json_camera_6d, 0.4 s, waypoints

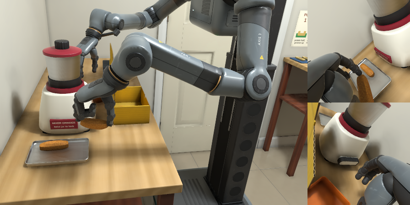R -268 -125 1081, -5 91 42, -56 32 -76, 60, tips 17 9 124, 27 85 125, 6 85 125, -16 85 121. L -160 46 711, -8 87 49, 100 8 2, 46, tips 16 -4 123, 27 -89 125, 6 -44 68, -13 -41 61. Base. Camera 462, 5 -91 -42
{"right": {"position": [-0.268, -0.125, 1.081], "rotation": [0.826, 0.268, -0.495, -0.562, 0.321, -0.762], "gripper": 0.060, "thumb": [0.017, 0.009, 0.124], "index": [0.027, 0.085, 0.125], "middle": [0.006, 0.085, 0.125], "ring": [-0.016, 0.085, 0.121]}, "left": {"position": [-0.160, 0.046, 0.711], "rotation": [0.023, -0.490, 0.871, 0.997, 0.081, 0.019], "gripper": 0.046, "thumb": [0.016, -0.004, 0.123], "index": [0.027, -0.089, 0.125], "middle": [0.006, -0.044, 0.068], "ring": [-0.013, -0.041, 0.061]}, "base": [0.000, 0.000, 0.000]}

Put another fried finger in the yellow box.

{"right": {"position": [-0.269, -0.125, 1.082], "rotation": [0.826, 0.269, -0.495, -0.562, 0.321, -0.762], "gripper": 0.060, "thumb": [0.017, 0.009, 0.124], "index": [0.027, 0.085, 0.125], "middle": [0.006, 0.084, 0.125], "ring": [-0.016, 0.085, 0.121]}, "left": {"position": [-0.085, 0.022, 0.730], "rotation": [0.428, -0.409, 0.806, 0.902, 0.245, -0.355], "gripper": 0.031, "thumb": [0.017, -0.009, 0.124], "index": [0.026, -0.084, 0.126], "middle": [0.006, -0.044, 0.068], "ring": [-0.013, -0.041, 0.061]}, "base": [0.000, 0.000, 0.000]}
